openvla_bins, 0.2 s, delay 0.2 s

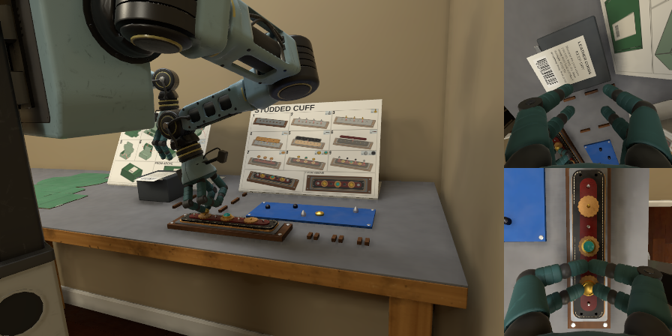R -89 102 794, 37 93 5, -40 21 -89, 0, tips 19 -6 108, 19 7 108, -19 13 110, -19 -13 110. L -240 -44 1047, 6 98 20, 69 -19 70, 40, tips 19 28 131, 19 -28 131, -19 -28 131, -19 28 131. Base. Camera 293, -6 -98 -20

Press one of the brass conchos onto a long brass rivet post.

128 130 128 128 128 128 0 128 128 128 128 128 128 128 128 128 128 128 128 128 128 128 128 128 128 92 128 128 128 128 128 128 128 128 128 128 128 128 128 128 128
